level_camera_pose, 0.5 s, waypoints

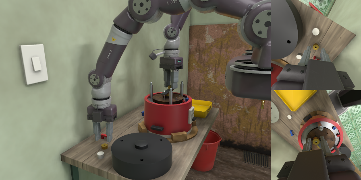R 149 212 880, 1 100 0, 56 -1 -83, 32. L -126 357 694, -1 100 1, -97 -1 25, 36. Base. Camera 402, -1 25 97, 100 3 0
R537553470501600500556499417032 L468589423499600501403499525036 B500500500

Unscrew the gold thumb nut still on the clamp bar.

R537553470501600501552500415000
